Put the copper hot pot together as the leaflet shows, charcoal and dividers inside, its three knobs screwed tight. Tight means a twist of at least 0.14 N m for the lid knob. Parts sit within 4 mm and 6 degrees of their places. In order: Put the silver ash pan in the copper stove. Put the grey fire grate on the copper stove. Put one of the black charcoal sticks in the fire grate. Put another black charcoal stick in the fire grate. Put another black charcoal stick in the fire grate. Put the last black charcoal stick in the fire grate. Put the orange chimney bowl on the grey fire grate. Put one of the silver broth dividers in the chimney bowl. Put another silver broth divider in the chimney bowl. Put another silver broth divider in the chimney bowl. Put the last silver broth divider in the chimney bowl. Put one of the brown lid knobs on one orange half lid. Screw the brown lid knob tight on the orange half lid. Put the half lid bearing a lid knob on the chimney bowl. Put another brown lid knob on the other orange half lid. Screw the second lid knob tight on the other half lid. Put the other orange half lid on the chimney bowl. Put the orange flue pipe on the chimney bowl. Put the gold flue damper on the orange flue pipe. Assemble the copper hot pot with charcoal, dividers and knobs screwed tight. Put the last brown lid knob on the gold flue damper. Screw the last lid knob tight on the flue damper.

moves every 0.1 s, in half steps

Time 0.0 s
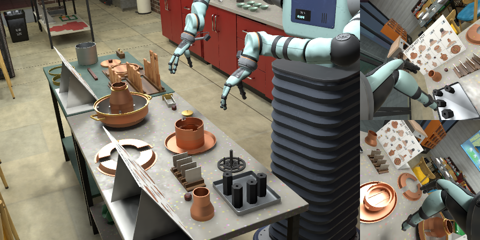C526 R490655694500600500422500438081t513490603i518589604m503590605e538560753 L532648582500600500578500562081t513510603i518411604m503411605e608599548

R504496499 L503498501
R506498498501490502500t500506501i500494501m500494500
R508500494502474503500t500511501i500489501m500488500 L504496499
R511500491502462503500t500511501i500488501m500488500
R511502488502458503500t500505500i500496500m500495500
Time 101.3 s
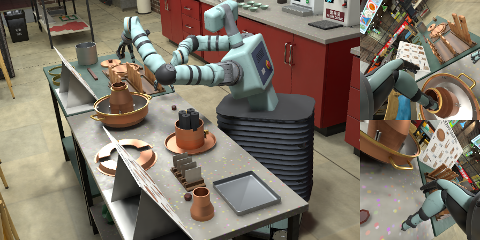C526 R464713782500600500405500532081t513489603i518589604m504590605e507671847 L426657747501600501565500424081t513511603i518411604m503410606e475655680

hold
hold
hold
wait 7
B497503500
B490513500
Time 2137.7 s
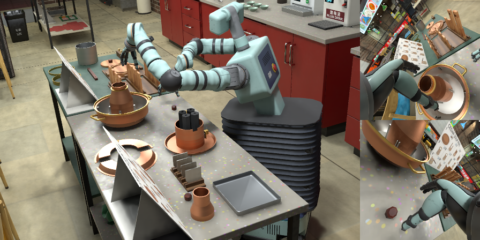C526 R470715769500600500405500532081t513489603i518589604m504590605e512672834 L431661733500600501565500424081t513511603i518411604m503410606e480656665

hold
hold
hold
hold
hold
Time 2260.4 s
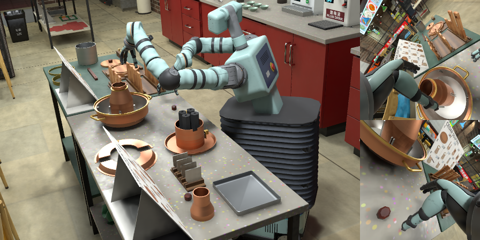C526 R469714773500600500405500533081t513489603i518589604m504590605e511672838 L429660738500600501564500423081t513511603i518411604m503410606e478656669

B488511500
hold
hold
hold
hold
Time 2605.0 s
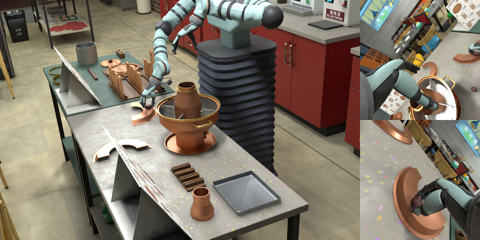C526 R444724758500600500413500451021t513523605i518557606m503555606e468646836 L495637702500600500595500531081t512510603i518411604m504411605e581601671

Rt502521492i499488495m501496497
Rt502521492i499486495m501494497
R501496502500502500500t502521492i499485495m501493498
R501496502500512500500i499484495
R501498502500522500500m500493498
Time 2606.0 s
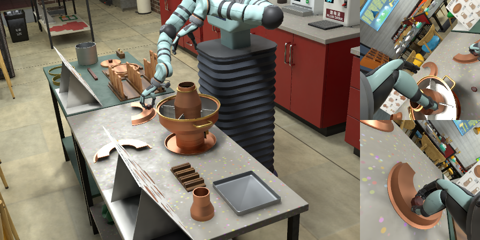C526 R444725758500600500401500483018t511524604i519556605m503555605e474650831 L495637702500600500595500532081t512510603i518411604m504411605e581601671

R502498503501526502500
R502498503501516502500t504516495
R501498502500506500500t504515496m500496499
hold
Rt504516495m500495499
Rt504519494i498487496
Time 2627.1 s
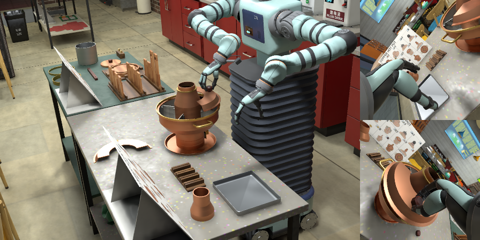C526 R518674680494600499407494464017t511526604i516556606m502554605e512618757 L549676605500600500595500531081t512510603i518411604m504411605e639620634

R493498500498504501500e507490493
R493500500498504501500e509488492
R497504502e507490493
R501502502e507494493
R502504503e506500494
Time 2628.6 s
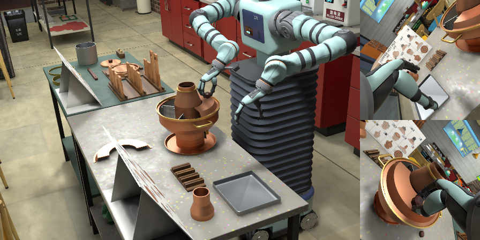C526 R516681679494600498406493466017t511526604i516557606m502554605e513618755 L549676605501600500595500531081t512510603i518411604m504411605e639620634

hold
hold
hold
Rt506525490i500479491m501493498
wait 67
Rt504518494i501484495m501495498
R502496503t501505499i501495499m500498500
Rt500499500i500501500m500501500
Rt500499500i499501500m500502500
Rt500498500i499502500m500502500
R501492502t500500499i499499500m500500499
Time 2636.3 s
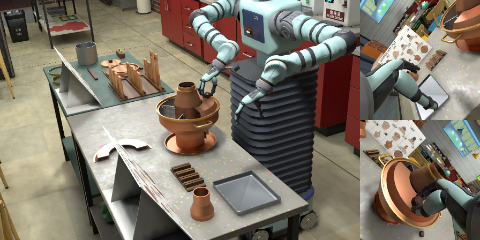C526 R516680679494600498406493466022t511523604i517560606m502557606e513617755 L549676605501600500595500531081t512510603i518411604m504411605e639620634

R499470503t500496500i499503500m500503500
R500450507t501491500i500507499m501508499
R491450523500496500500i501508499
R482464541502494499500i501503500m501504500
R474484558502492499500t501498500i501499500
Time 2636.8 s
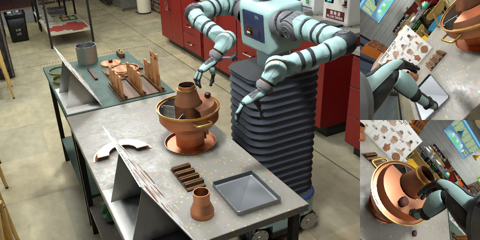C526 R513671685494600498407494463038t512515604i517566605m503564605e508611760 L549676605500600500595500531081t512510603i518411604m504411605e639620634

R467502570501490497500i501497500
R464512575501488497500
R463516578502488499500
R463518578502488499500
R466520576503488498500
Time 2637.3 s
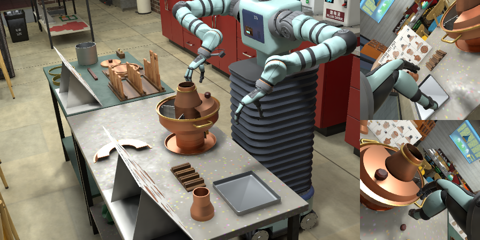C526 R503675705496600497412495452037t512515604i518564605m503564605e494612780 L549676605500600500595500531081t512510603i518411604m504411605e639620635

R469526572503490498500
R467532570502490499500
R466542571502488499500
R465552574502488499500
R465558577501488497500
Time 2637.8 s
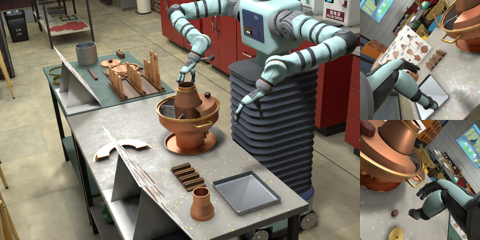C526 R494687725498600498418497443037t512515604i518564605m503564605e488619803 L549676605500600500595500531081t512510603i518411604m504411605e639620635

R465558577501488497500e497530582
R463558578502488499500e502522578
R463558578502488499500e506520578
R464558579502488499500e510520575
R464558579502488499500e513518570
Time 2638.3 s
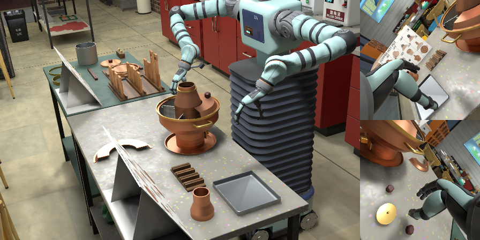C526 R484705746499600500426499433037t512515604i518564605m503564605e488626826 L549676605500600500595500531081t512510603i518411604m504411605e639620635

R465558577500488500500e515514562
R464554572500490500500
R473542557501492497500
R482526538500494500500
R493512522500498500500
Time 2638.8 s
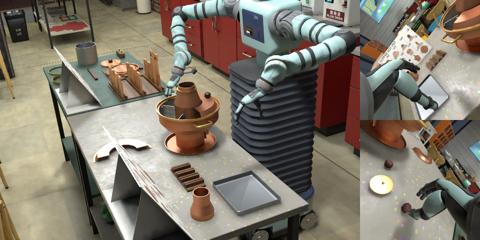C526 R476717762500600500431500427037t512515604i518564605m503564605e492629839 L549676605501600500595500531081t512510603i518411604m504411605e639620635

hold
R501498502500500500500
hold
hold
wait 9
R498514501
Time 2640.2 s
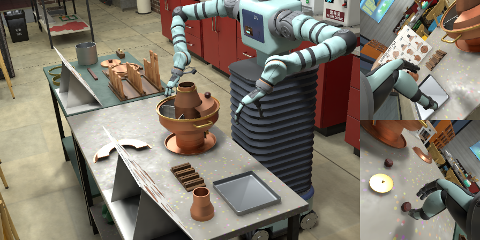C526 R476717762500600500431500427037t512515604i518564605m503564605e492629839 L549676605501600500595500531081t512510603i518411604m504411605e639620634

R497534499
R497542499
R498542501t500502500i500498500m500497500
R499534503t500508500i500492500m500492500
R501524502t500512500i500489500m500488500
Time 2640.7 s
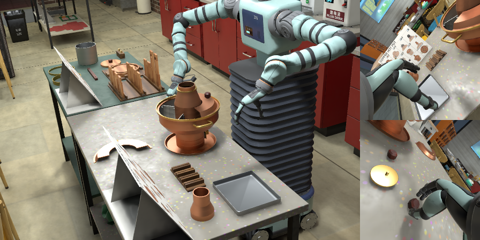C526 R475728761500600500431501427032t512517604i518561605m503561605e494638837 L549676605501600500595500531081t512510603i518411604m504411605e639620634

R502512503t500511500i500489500m500490500
Rt501505499i500497499m500498499
Rt502515495i499492497m501498498
R501500502t503524490i499485494m501495496
Rt502521492i499486495m501494497
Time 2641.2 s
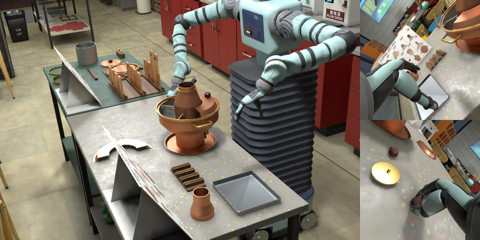C526 R475730761500600500431500427019t513524604i518556605m503555605e494639837 L549676605501600500595500531081t512510603i518411604m504411605e639620634

Rt502521493i499484495m500492498
hold
Rt502518494i500486496m500494498
Rt502518494i500487496
hold
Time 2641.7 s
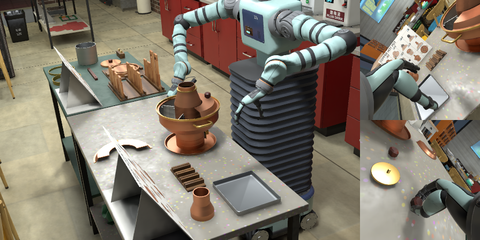C526 R475729761500600500431500427018t512524604i518556605m503554605e494639837 L549676605501600500595500531081t512510603i518411604m504411605e639620634

hold
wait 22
Rt503518495m500495499
hold
hold
Rt503519493i499486495m501495498
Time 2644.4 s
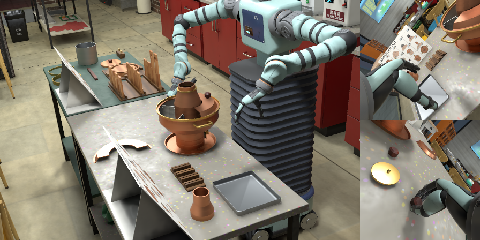C526 R475729761500600500431500427018t512524604i518556605m503554605e494639837 L549676605501600500595500531081t512510603i518411604m504411605e639620634

Rt504522491i499484494m501494497
Rt504523491i499483494
hold
Rt502518494i500487496m500496499
hold
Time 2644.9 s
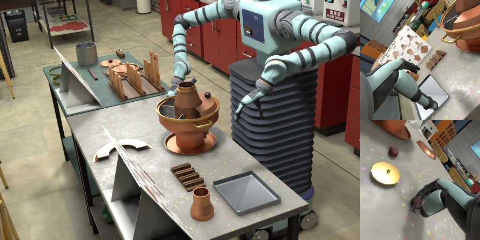C526 R475729761500600500431500427018t513524604i518556605m503554605e494639837 L549676605501600500595500531081t512510603i518411604m504411605e639620634

R501494502
R501472504e495478503
R497448507498502501500e492458510
R489434517498508501500
R482428527500512500500t503520493i498484495m501494498
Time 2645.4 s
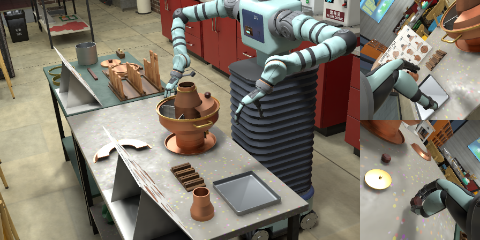C526 R474718764499600500429499430018t512524604i518556605m503554605e493632840 L549676605501600500595500531081t512510603i518411604m504411605e639620634

R474420537500516500500t503523491i498483493m501493497
R468412546500520500500t504525490i499481493
R467410548500522500500
R467410548502524499500e517426532
R466408547502524499500
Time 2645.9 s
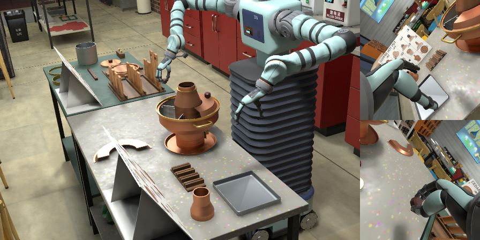C526 R465694776499600500416499446017t512524604i519555605m504554605e497613850 L549676605501600500595500531081t512510603i518411604m504411605e639620634

R466408547500522500500
R466410547500522500500
R466410547500522500500
R467410548502522499500
R467410548502524499500
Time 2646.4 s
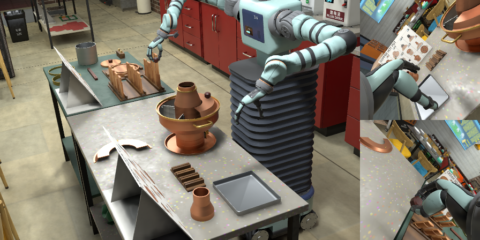C526 R456670789500600500406500465017t512525604i519555605m504554605e505599860 L549676605501600500595500531081t512510603i518411604m504411605e639620634

R466408547500524500500
R466408547500522500500
R466412547500522500500
R470416544500520500500
R477434534502516499500e513476501
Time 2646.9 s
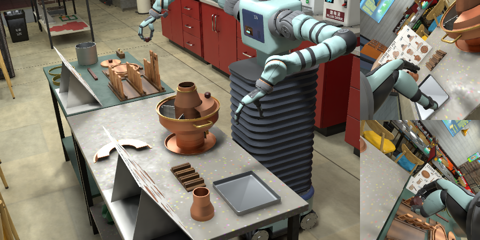C526 R447648800500600499401500484017t512525604i519555605m504554605e513592865 L549676605501600500595500531081t512510603i518411604m504411605e639620634

R484456523502512499500e506484498
R493476512501506502500
hold
R501496502
hold
Rt505525490
hold
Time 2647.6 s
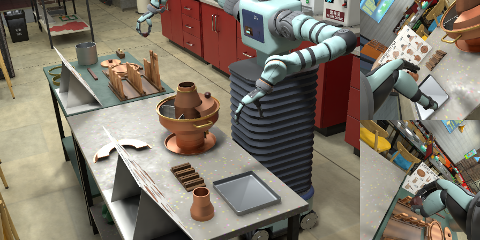C526 R445642803500600500401500489017t512525604i519555605m504554605e514590865 L549676605501600500595500531081t512510603i518411604m504411605e639620634

hold
hold
B501503505
B504509515
B507516528
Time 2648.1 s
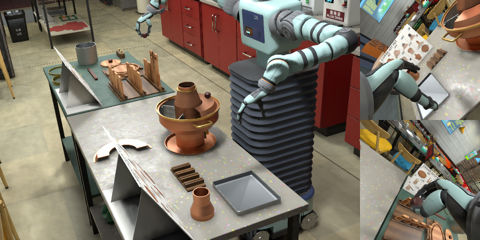C526 R444642799500600499401500487017t513524604i519555605m504553605e512590861 L552675603501600499594500533081t512510603i518411604m504411605e642620633

B510523540
B512529551
Rt505525490 B514534560
Ri497481493 B516539567
B517541571
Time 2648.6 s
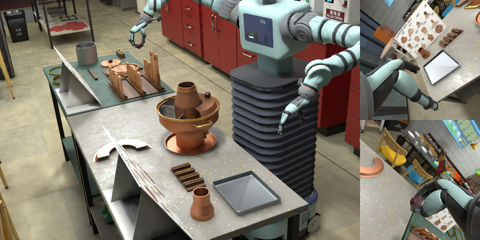C526 R441642748500600500406500467018t514524604i519556605m504553605e494590823 L586676578501600500586499552081t512510603i518411604m504411605e668620627

B517542573
B516542572
Rt501517494i500486495m500498499 B515540569
B514536563
B513531554
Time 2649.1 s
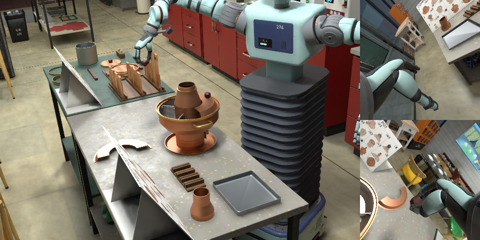C526 R453642682500600500418500443018t515524604i516556605m503553605e484590770 L639676557500600500569500573081t512510603i518411604m504411605e704620628

Rt500517494 B511525544
B508518532
B505511519
hold
hold
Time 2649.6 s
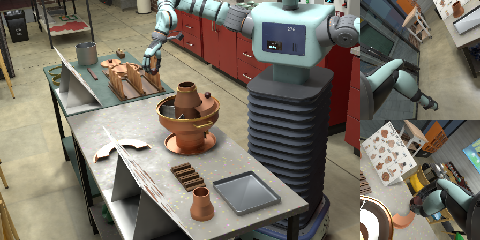C526 R462642658500600500425500434018t514524604i516556605m503554605e484590749 L660676553500600500561500579081t512510603i518411604m504411605e718620630

B500500500
Rt500517494i501485495m501497499
R502502496 L503504498
R502514496e493528497 L502516499e498512497
R502528499e490554499 L500528500e498528497
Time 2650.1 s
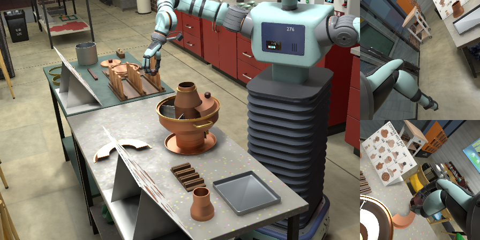C526 R462643658500600500425500434018t513525604i518556605m503554605e483592748 L660677554501600500561500580081t512510603i518411604m504411605e717621630

R498542504502500499500t501518494i498484495m500495499e490566499 L498538501500500500500e498542497
R497550502t502518494e490566499 L497548502e498550497
R498556501e489566498 L499556503e498556497
R501548502t503517495i499486495e490560499 L501548502500500500500e499552498
R502538503e493550500 L502538503e499546498
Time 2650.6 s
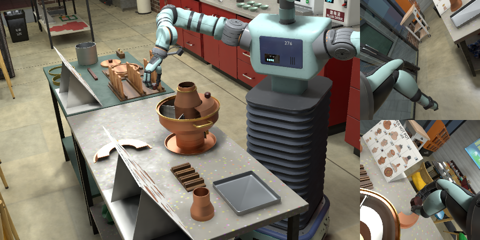C526 R462659658500600501425501434018t512524604i517556605m503554605e480610748 L659692554501600501561499579081t512510603i518411604m504411605e717635629

R501530504e494544499 L502530503e499544498
R502532503e493546497 L502530503e499546498
R499534503e493544497 L499532503e499546498
R499528503e496540498 L498528501e499540498
R501532502e494546499 L501532502e497546499
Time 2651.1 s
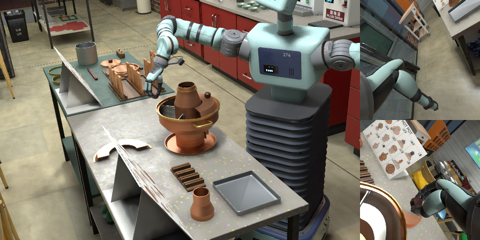C526 R461668658500600500425500434018t512524604i517555605m503553605e479622748 L660701554501600500561499580081t512510603i518411604m504411605e717647630

R502534503e494550499 L502536503e498556501
R502524503e496546501 L499526503e499554503
R501512504e497538502 L501512504e499542503
R501498504498500501500e498520501 L502498503
L502494503498500501500
